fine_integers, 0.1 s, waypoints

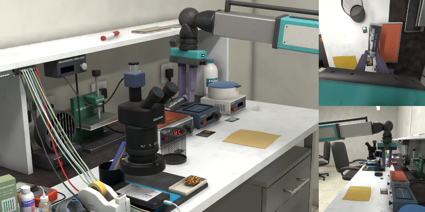R 164 -695 904, 9 -1 -100, -16 -99 0, 31. Camera 1631 281 1347, -78 -58 -26, -59 81 -3
16377,-69464,90371,31272,-2454,1344,3080

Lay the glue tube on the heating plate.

14576,-74905,87393,31230,-2773,1302,2607
